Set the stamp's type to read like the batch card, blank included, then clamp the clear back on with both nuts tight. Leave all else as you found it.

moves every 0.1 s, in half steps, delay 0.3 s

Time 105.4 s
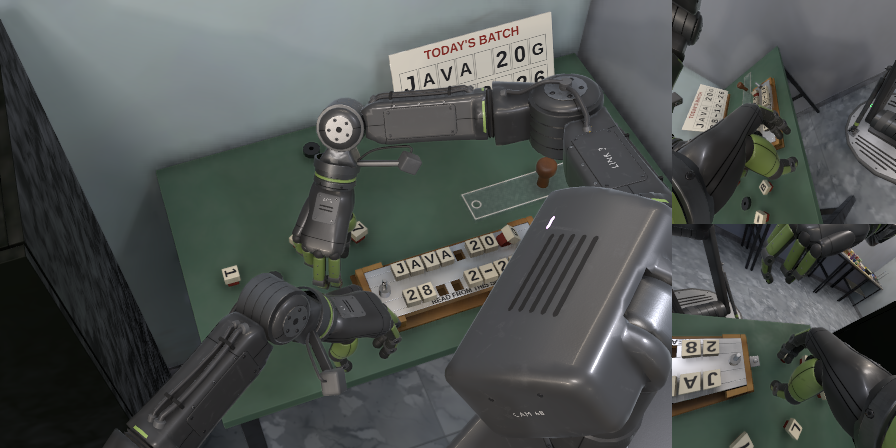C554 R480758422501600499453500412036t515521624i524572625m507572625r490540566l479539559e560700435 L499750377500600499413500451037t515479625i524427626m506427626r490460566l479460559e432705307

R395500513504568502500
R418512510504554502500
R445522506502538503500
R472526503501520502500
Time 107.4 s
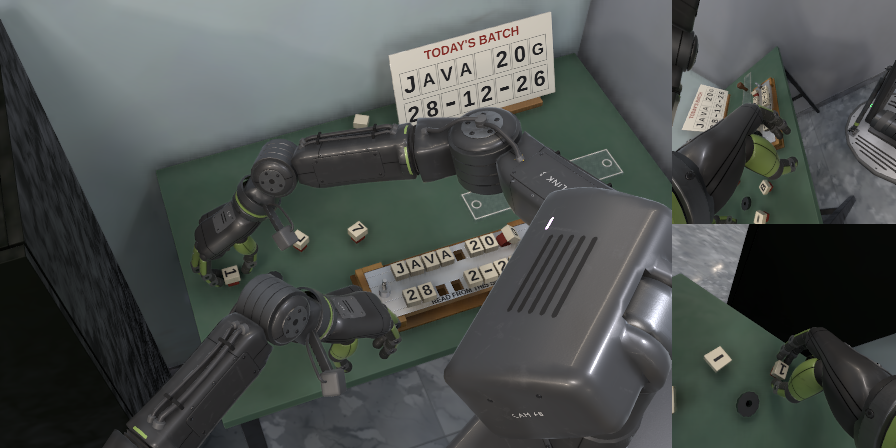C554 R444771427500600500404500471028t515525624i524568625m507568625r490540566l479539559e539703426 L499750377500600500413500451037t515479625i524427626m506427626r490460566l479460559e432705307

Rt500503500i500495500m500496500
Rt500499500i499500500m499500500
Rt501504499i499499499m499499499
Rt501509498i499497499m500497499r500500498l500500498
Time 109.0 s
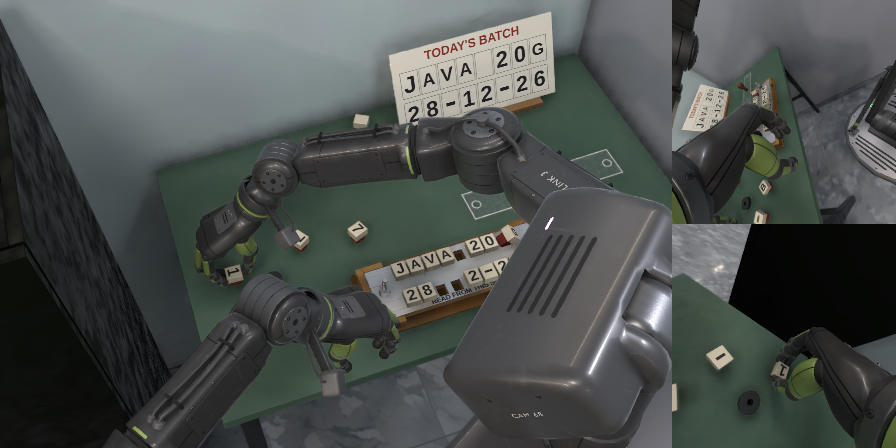C554 R445770427500600500405500470021t515528624i523564626m507564625r491540558l479540553e540703427 L498750377500600500413500451037t515479625i524427626m506427626r490460566l479460559e432705307

R602436490500448500500e571474532
R609458489497442500500r500501499e569484523
R612480487497440500500e565496517
R612492487499440498500
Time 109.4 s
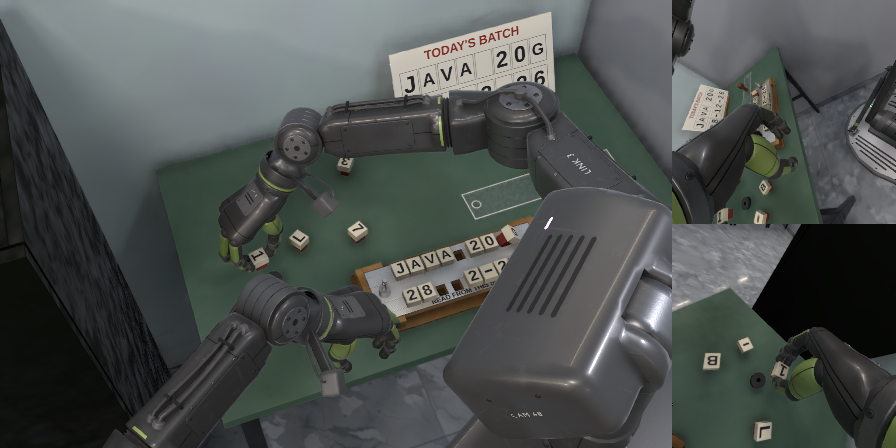C554 R459757426500600501415500447021t514528624i524564625m507564625r490541557l478541552e550698433 L499750377500600500413500451037t515479625i524427626m506427626r490460566l479460559e432705307

R612498487499440498500
R611498488499440498500
R612498487498440497500
R611496488498442497500
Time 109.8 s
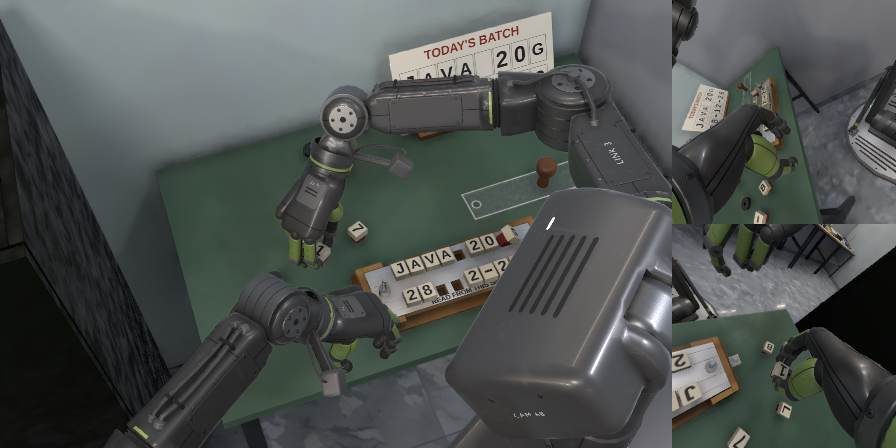C554 R486753424499600501451500413021t514528624i524564625m507564625r490542556l478541551e569696438 L499750377500600499413500451037t515479625i524427626m506427626r490460566l479460559e432706307

R611498488499442498500e550492500
R611498488499440498500t502510498r500501499e553490498
R608498488499442498500e548488497
R591508488498452497500
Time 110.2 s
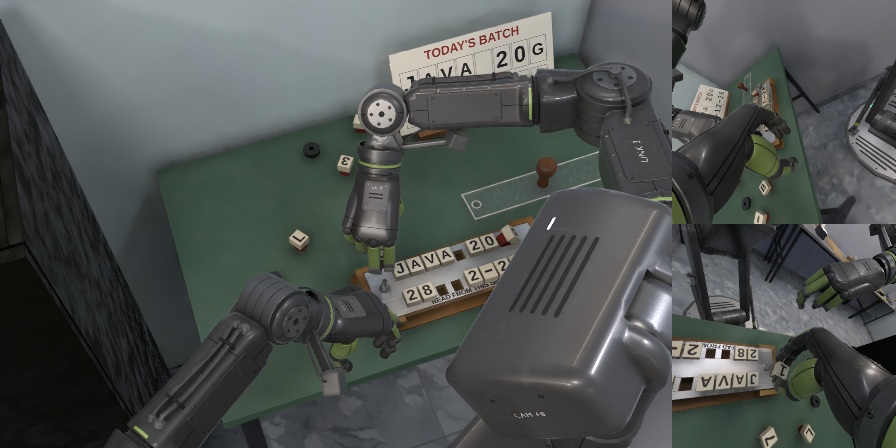C554 R510753422499600501492501400021t514528624i524564625m507564625r490542556l478541551e582696438 L499750377500600499413500451037t515479625i524427626m506427626r490460566l479460559e432706307

R570524491498464497500
R542536494499476498500
R519538496
R505528496
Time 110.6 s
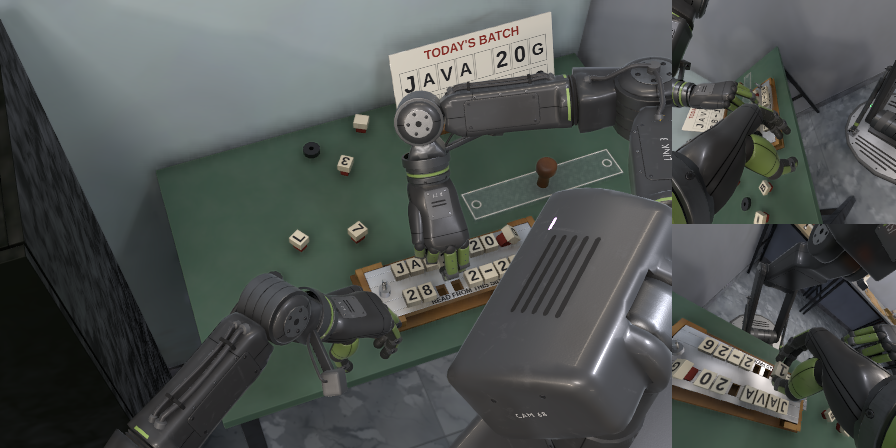C554 R530756420500600500528500404021t515528624i524564625m507564625r490543556l478541551e592695437 L499750377500600499413500451037t515479625i524427626m506427626r490460566l479460559e432706307

R500512497
hold
hold
hold
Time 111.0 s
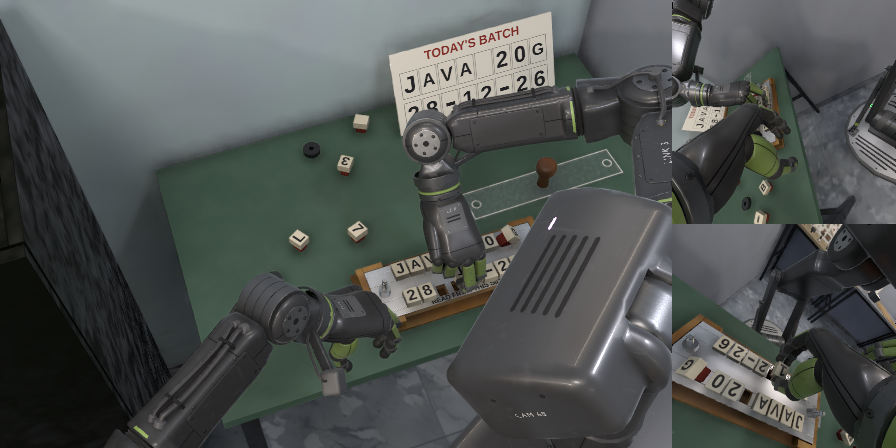C554 R532763420500600500533500405021t515528624i524564625m507564625r490543556l478541551e592697437 L499750377500600499413500451037t515479625i524427626m506427626r490460566l479460559e432706307

hold
hold
R498498497
hold
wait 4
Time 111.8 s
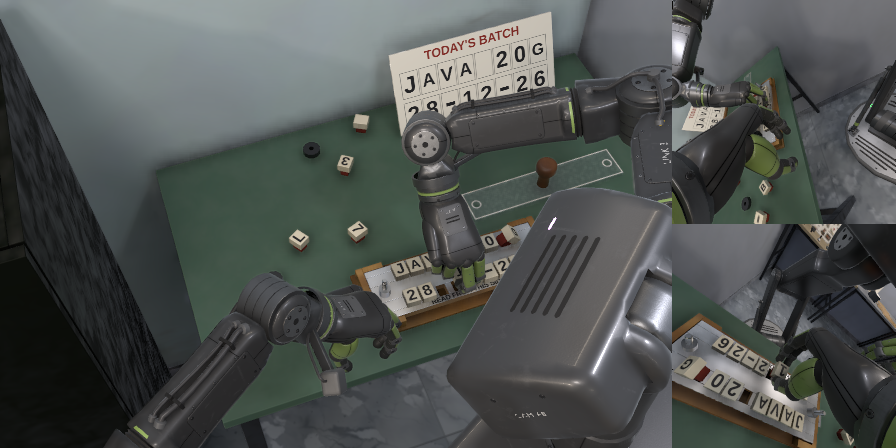C554 R532763420500600500532500405021t515528624i524564625m507564625r490543556l478541551e592697437 L499750377500600499413500451037t515479625i524427626m506427626r490460566l479460559e432706307

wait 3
R500498497500498500500
R502502499500496500500
R502508499
R500512497
R499516498
R500518497
R500514497
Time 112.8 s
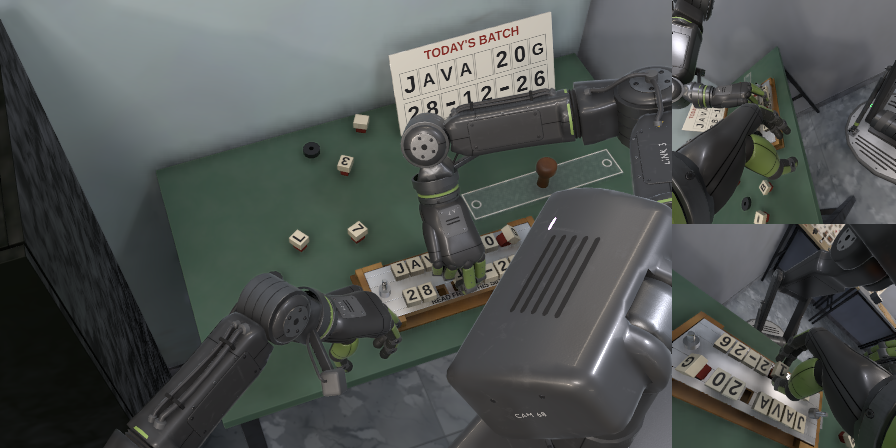C554 R532765420500600500534500406021t515528624i524564625m507564625r490543556l478541551e591698437 L499750377500600499413500451037t515479625i524427626m506427626r490460566l479460559e432706307

R500510497
hold
hold
hold
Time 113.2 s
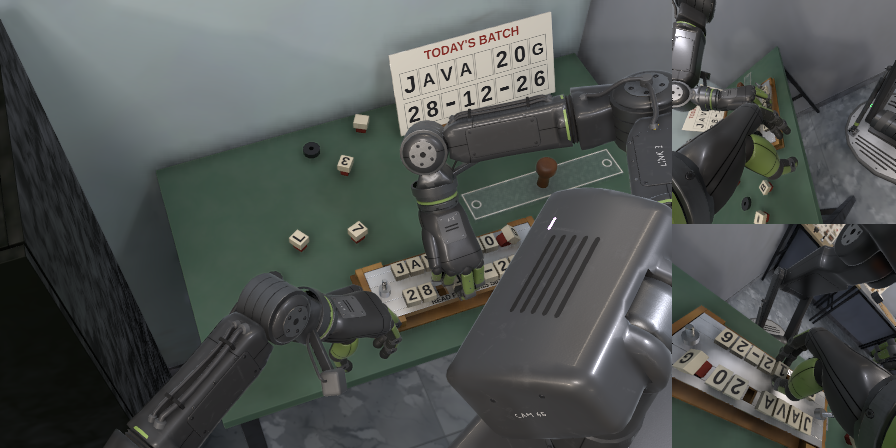C554 R532768420500600500534500406021t515528624i524564625m507564625r490543556l478541551e591699437 L499750377500600499413500451037t515479625i524427626m506427626r490460566l479460559e432706307

Rt501505499i500498500m499498500
Rt500501500i500499500m500499500
Rt500498500i500502500m500502500
Rt500496500i500504500m501504500
hold
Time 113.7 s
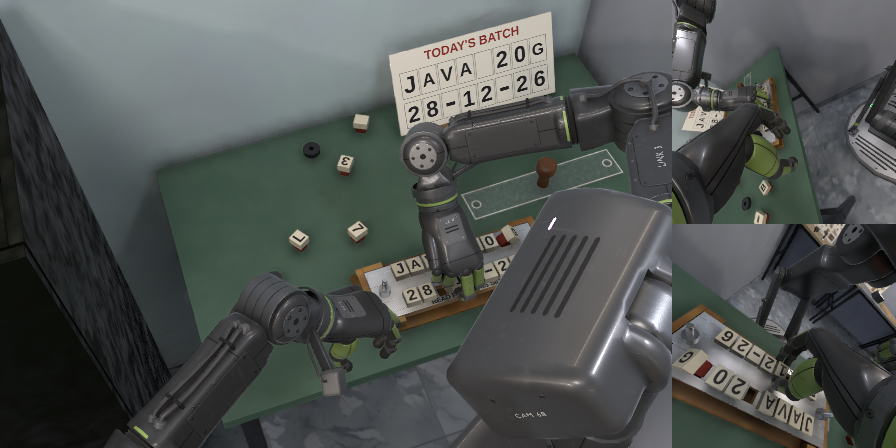C554 R532768420500600500534500406021t515528624i524564625m507564625r490543556l478541551e591699436 L499750377500600499413500451037t515479625i524427626m506427626r490460566l479460559e432706307

Ri500503500m500503500r500499501l500499501
Rm499502500r500497503l500499504
Ri500501500m499502500r500498506l500499503
Ri500501500r500499504l501499506
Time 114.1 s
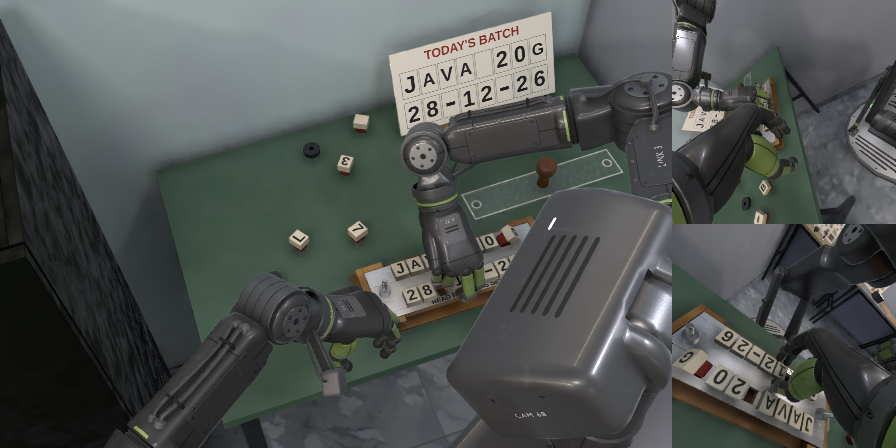C554 R532768420500600500534500406028t515524624i524568625m507568625r490543556l478541551e591699437 L499750377500600499413500451037t515479625i524427626m506427626r490460566l479460559e432706307

Rr500500503
R499492498r500500502l501499504
R498480501500502500500r500500502
R493464515501512502500r500500502
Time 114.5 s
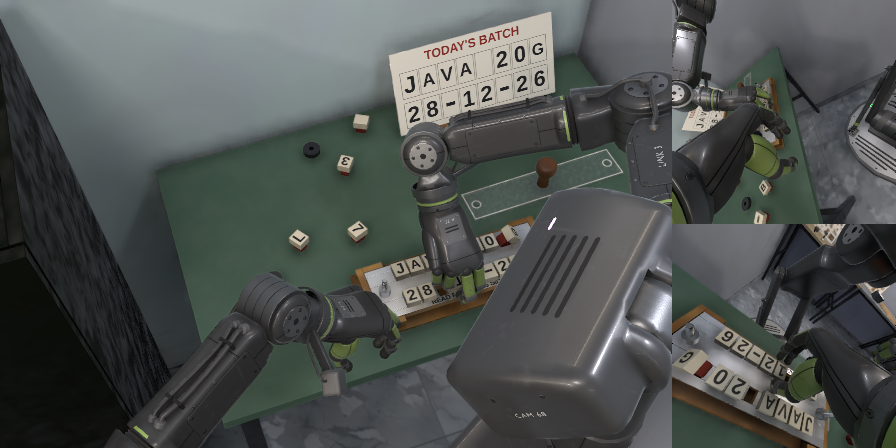C554 R532768420500600500534500406031t515524624i524569625m506570625r490540561l478540555e591699437 L499750377500600499413500451037t515479625i524427626m506427626r490460566l479460559e432706307

R484448536501528504500r500500502
R475454558499544506500t500498500i500502500m500502500r500500502
R468476578499558506500r500500502e506486501
R464492589500566507500
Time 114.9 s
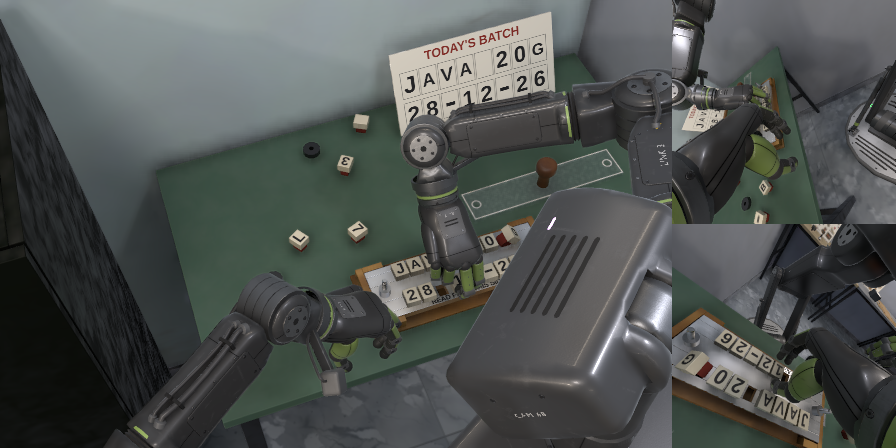C554 R531764422499600500530500405031t515524624i524570625m506570625r490540564l479539559e592698437 L499750377500600499413500451037t515479625i524427626m506427626r490460566l479460559e432706307

R460498591503570508500
R460500591504570509500
R460500591507570510500
R461498588508570507500
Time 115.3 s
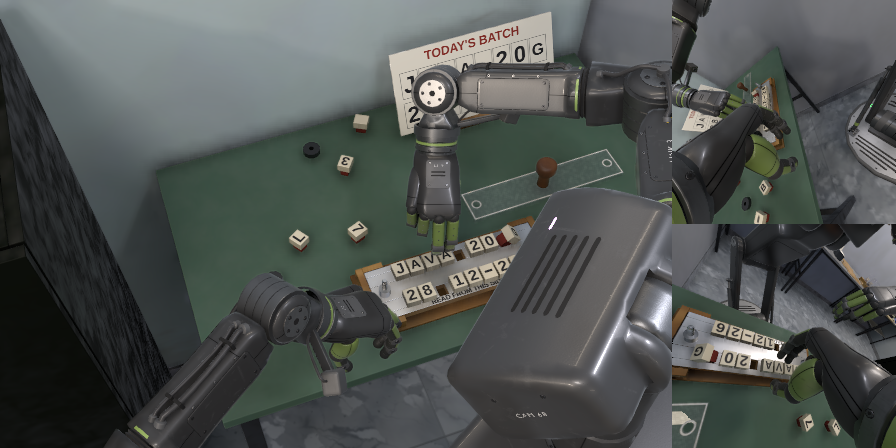C554 R524758438495600500490500401035t515522624i524572625m506572625r490540566l479539559e593695437 L499750377500600500413500451037t515479625i524427626m506427626r490460566l479460559e432706307

R461498588508568507500e485498503
R459500590510568507500
R458500591512570506500
R458500591511570505500
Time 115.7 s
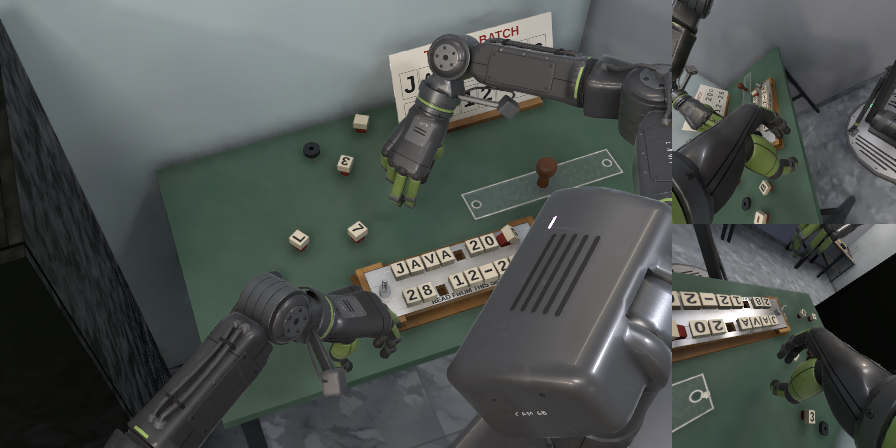C554 R514758462491599508435500424035t515522624i524572625m506572625r490540566l479539559e591696437 L499750377500600499413500451037t515479625i524427626m506427626r490460566l479460559e432705307

R456498592511570505500
R455498588511568502500e449494505
R457500586512566499500e435492503
R463506574512558499500e431496501
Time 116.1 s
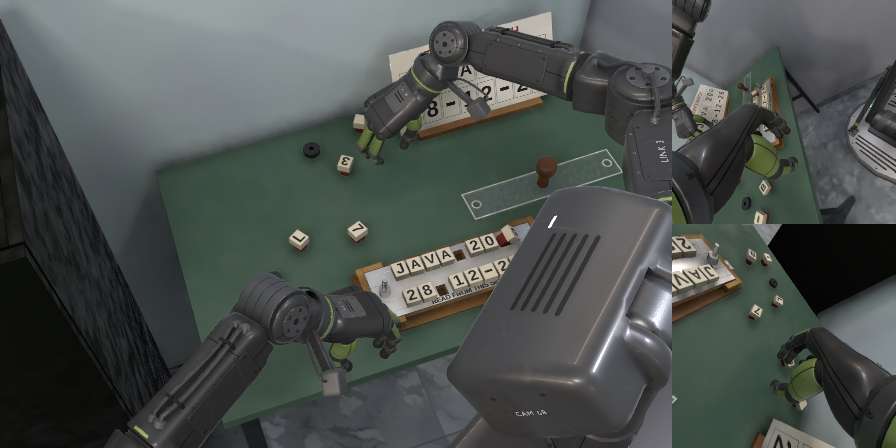C554 R507758481493598516408500461035t515522624i524572625m506572625r490540566l479539559e587696437 L499750377500600499413500451037t515479625i524427626m506427626r490460566l479460559e432705307

R472516553510542500500
R483524530507526500500
R493528510
R497522500503502500500
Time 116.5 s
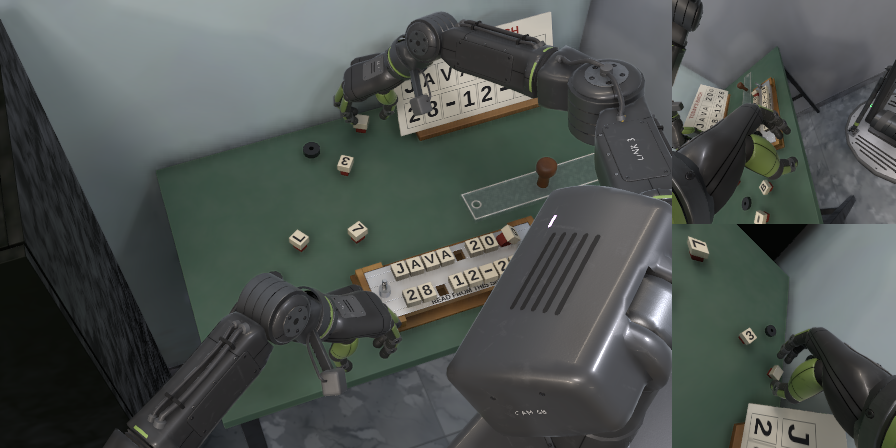C554 R498760501503597524401500513035t515522624i524572625m506572625r490540566l479539559e572696438 L499750377500600499413500451037t515479625i524427626m506427626r490460566l479460559e432705307

R499510496
hold
hold
hold
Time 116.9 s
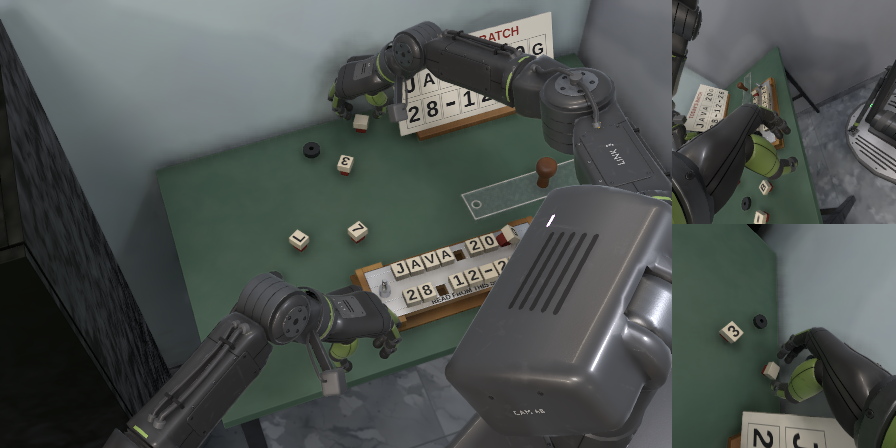C554 R496765505505597525402500521035t515522624i524572625m506572625r490540566l479539559e568698437 L499750377500600499413500451037t515479625i524427626m506427626r490460566l479460559e432705307

hold
hold
R501496494
hold
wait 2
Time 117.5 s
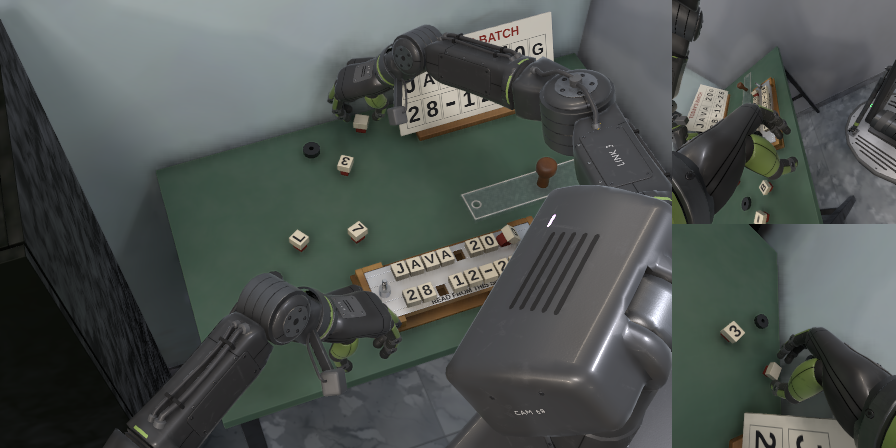C554 R496765505505597526402500521035t515522624i524572625m506572625r490540566l479539559e568698437 L499750377500600499413500451037t515479625i524427626m506427626r490460566l479460559e432705307

R499498498500502500500
R500500500
R498502501500502500500
R498502501
R500506497
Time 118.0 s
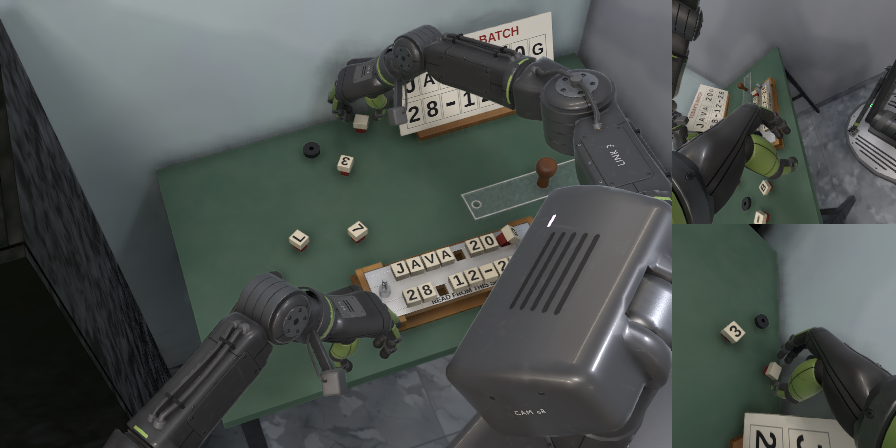C554 R496765505505597525402500521035t515522624i524572625m506572625r490540566l479539559e568699437 L499750377500600499413500451037t515479625i524427626m506427626r490460566l479460559e432705307

R501512494
R500512497
R500510497t500505500i500495500m500495500
R499508496
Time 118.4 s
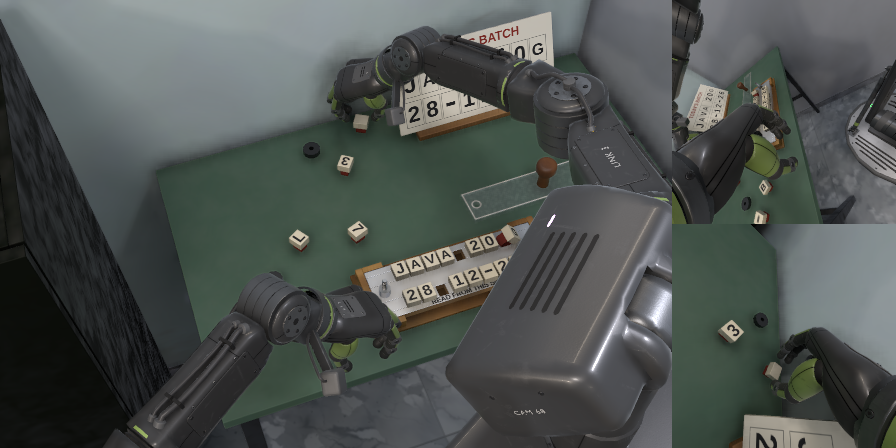C554 R496767505505597525402500522035t515522624i524572625m506572625r490540566l479539559e566699437 L499750377500600499413500451037t515479625i524427626m506427626r490460566l479460559e432705307

R502504496i500495500m500495500
Rt500504500i500495500m500495500
Ri500495500m500495500
Rt500501500i499495500m500495500
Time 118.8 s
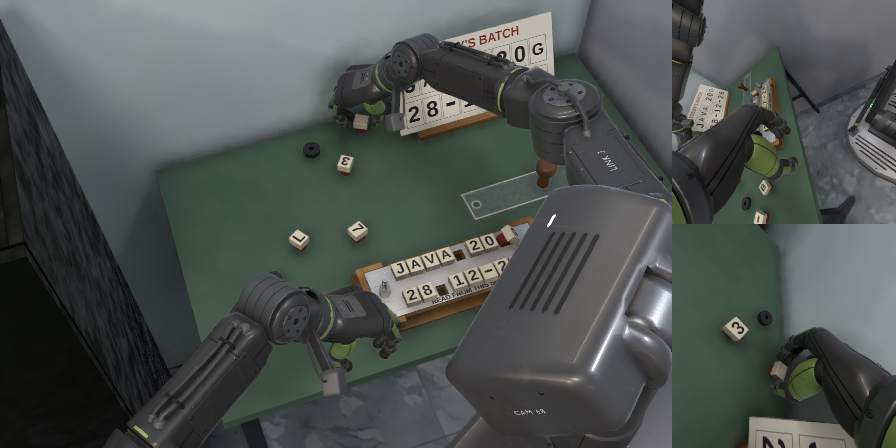C554 R496770506505597525402500522028t515525624i524568625m506568625r490540566l479539559e565702436 L499750377500600499413500451037t515479625i524427626m506427626r490460566l479460559e432705307

Rt500503499i499499499m500499499
Rt501508498i499498499m500498498r500500498l500500499
Rt501513497i499497499m500497498r500500497l500500497
Ri499495498m500496498l501500497
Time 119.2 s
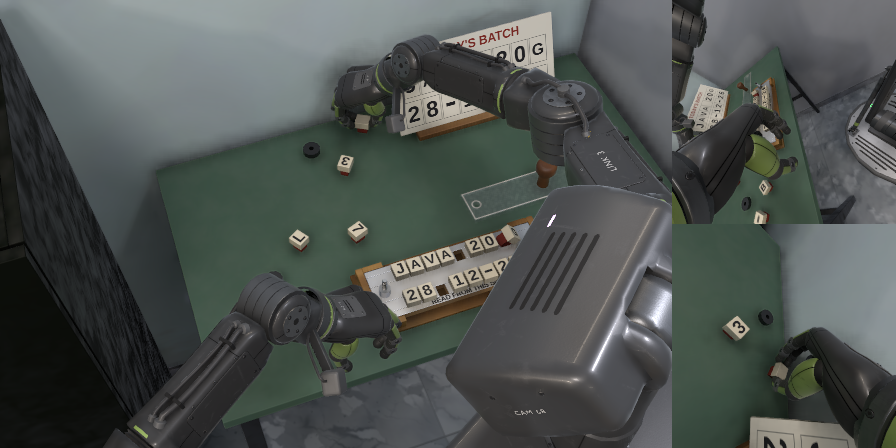C554 R496770506505597525402500522022t515527625i524564626m506564626r490540566l479539559e565702436 L499750377500600499413500451037t515479625i524427626m506427626r490460566l479460559e432705307

R503484490500504500500i499494498m500495498r500500497 L497498500500498500500
R505470484500506500500m500494498r500500497l501501497 L492498503499494498500
R515450469502512499500 L484498509499488498500
R523436453502518499500r500500497l500500498e571434515 L476498515496482498500
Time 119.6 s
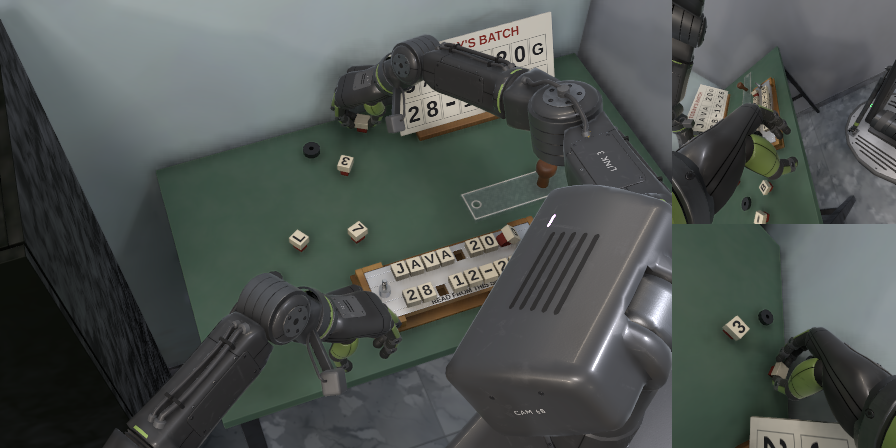C554 R496770506505597525402500522020t515529624i523565625m506564625r490540563l479539557e565702436 L499750377500600499413500451037t515479625i524427626m506427626r490460566l479460559e432705307

R531436440500522500500r500500497l500500498e572436510 L470496520495478496500t500499500i500501500m500501500
R536450427498528501500e570462501 L463496524496472495500
R535462420500532500500e570480493 L459496528496468495500
R539478414500536500500r499501498l500501499 L454500532494466495500
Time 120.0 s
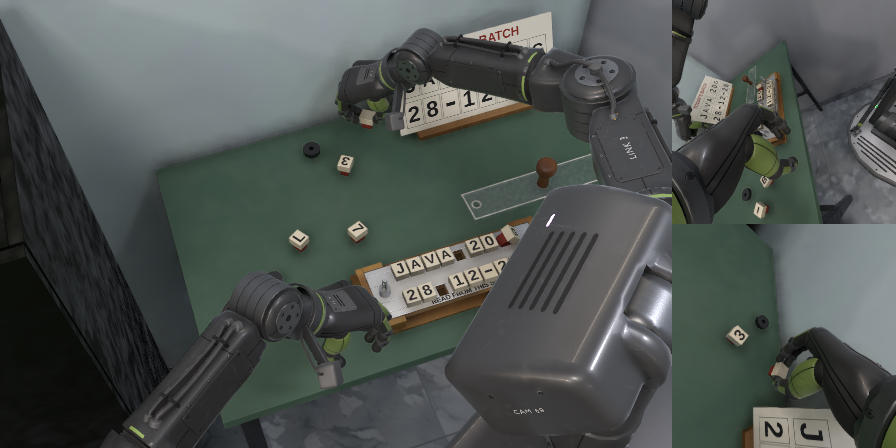C554 R499761500508596525405500530020t515529624i523564625m507564625r491540560l479540554e577692439 L495750380501600497418500443037t515479625i524427626m506427626r490460566l479460559e432705307

R542490409500538500500 L450498534495464494500
R542490409501538502500 L452494536497464492500
R542496409500536500500i500494499r500502499l500501499 L452498533497464492500
R543498406500536500500 L452498533497464492500
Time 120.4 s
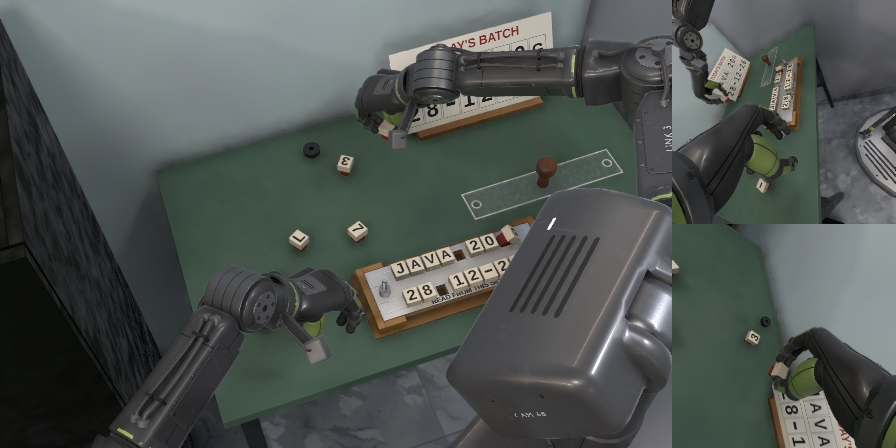C554 R508754483514597522414500551020t515529624i523564625m507564625r490540558l479540552e593686438 L487750386506600494433499426036t515478625i524428626m506427626r490460566l479460559e432705306

R543498406499538498500e510502497 L452498533497464492500
R546498407499538498500e504500499 L450500534497462492500
R544498408499536498500e494502502 L450504534498464491500
R544502408499536498500 L452518533498464491500
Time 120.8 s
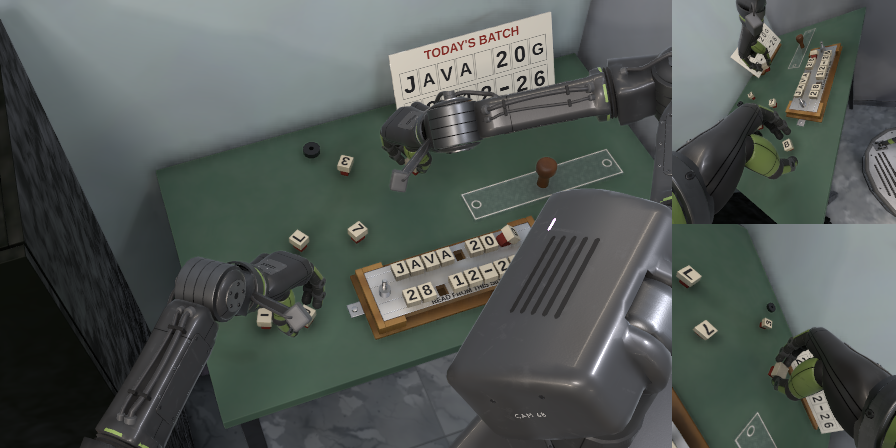C554 R519753461519597518434499575020t515529624i524564625m507564625r490542556l478542551e602687435 L475750395515599493459500409036t515478625i524428626m506427626r490460566l479460559e432705306

R540506416499534498500 L457536529500466493500
R531522435499526498500 L465554520501474494500
R521536455499518498500 L478564514500484497500e512526506
R511540475498510497500 L489556505502492499500
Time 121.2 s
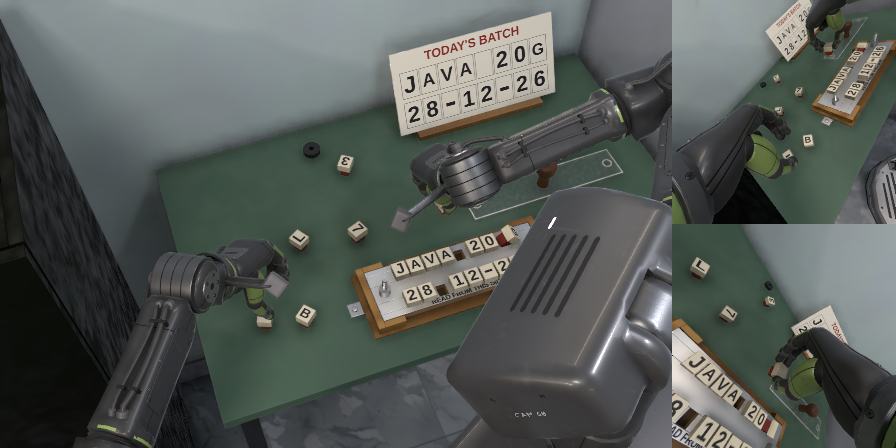C554 R528753444522597513454499589020t515529624i524564625m507564625r490542556l478542551e601688436 L466752402522597496482500402036t515478625i524428626m506427626r490460566l479460559e432706307

R505534489 L496540501
R501518494 L500520497
R500504497 L500504497500500500500
hold
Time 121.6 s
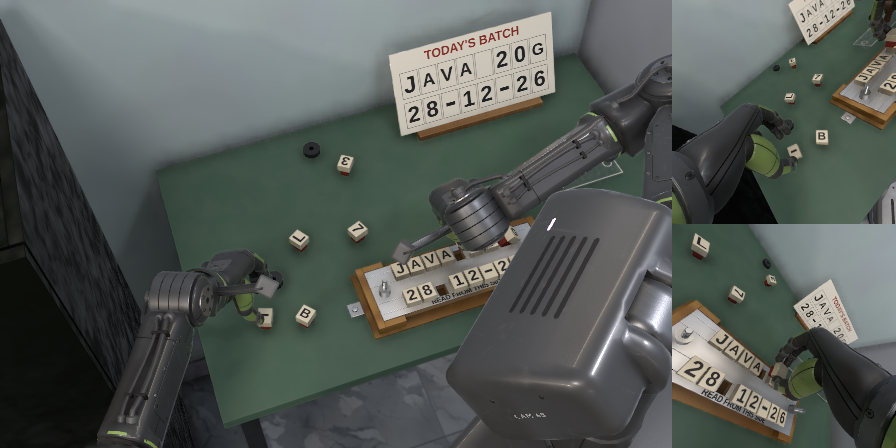C554 R533761434524597509467500594020t515529624i524564625m507564625r490542556l478542551e597693436 L461765406526597499496500400036t515478625i524428626m506427626r490460566l479460559e435713308

hold
hold
hold
hold
R499498498 L501496494
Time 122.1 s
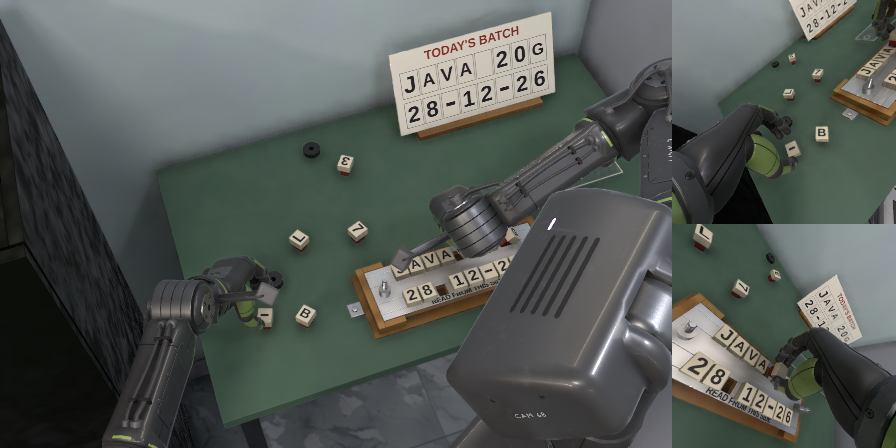C554 R533763434525597508467500594020t515529624i524564625m507564625r490542556l478542551e597693436 L461767407526597499496500400036t515478625i524428626m506427626r490460566l479460559e435713308

L500496493
hold
R500498497
hold
hold
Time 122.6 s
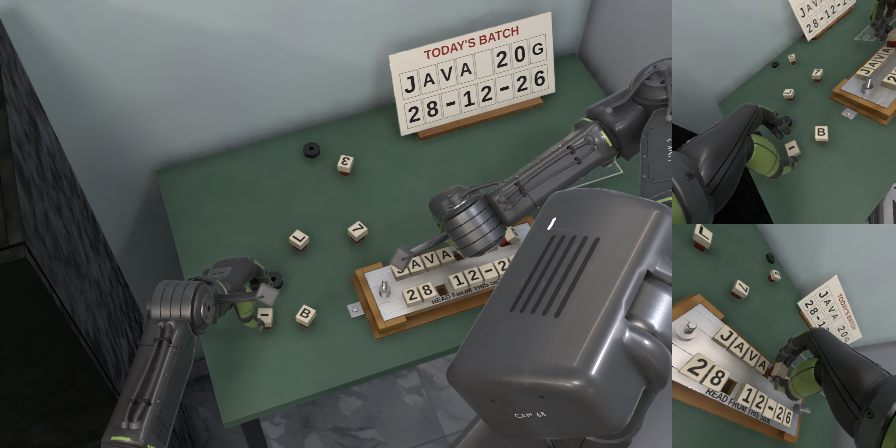C554 R533763434525597508467500594020t515529624i524564625m507564625r490542556l478542551e596693436 L460767406526597499496500400036t515478625i524428626m506427626r490460566l479460559e435713308

hold
hold
Rt500511497m499495499r500501500
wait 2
R498500497500498503500 L503502500
R496502495496498505500 L504508502500502500500
R499506496 L504514499
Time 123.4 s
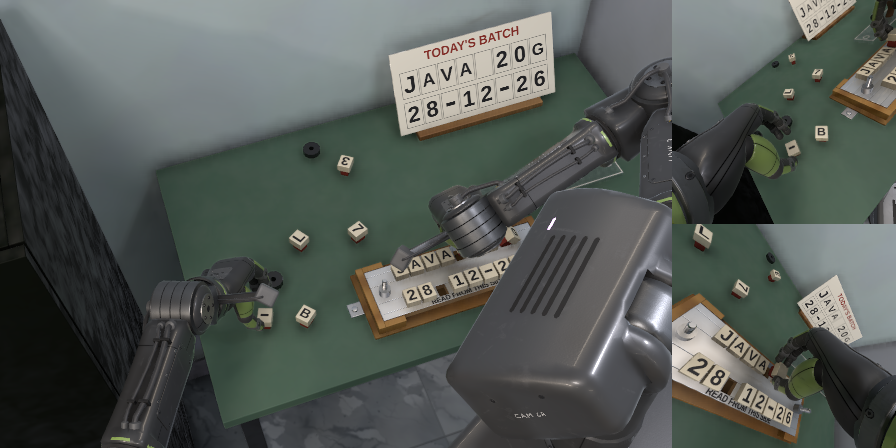C554 R533763434525597508467500594020t515529624i524564625m506564626r490543556l478542551e597693436 L460767406526597499496500400036t515478625i524428626m506427626r490460566l479460559e435713308

R500510497 L503516498
R500516497 L500518497
R500516497 L499516498t500494500i500506500m500506500
R500514497 L499510498
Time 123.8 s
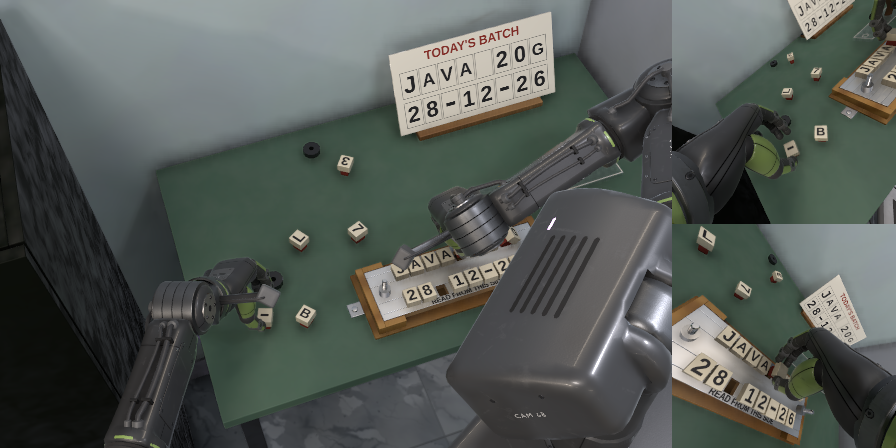C554 R532764434522597507466501594020t515529624i524564625m506564626r490543556l478542551e597694436 L461769406526597499495500400036t515478625i524428626m506427626r490460566l479460559e436715308

R500510497 L500506497t500494500i500506500m500506500
Lt500495500i500506500m500506500
Lt500495500i500506500m500506500
Lt500498499i500502499m500501499
